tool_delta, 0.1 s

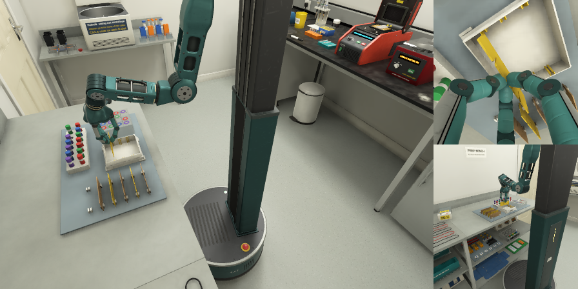R -411 610 733, 6 100 -5, 81 -8 -58, 0, tips 0 -7 151, 9 5 152, -6 4 152. Base. Camera 705, 0 65 76, 100 0 0

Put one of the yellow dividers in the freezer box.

R500498506499502499500t500511493i483490489m515491490 B500500500
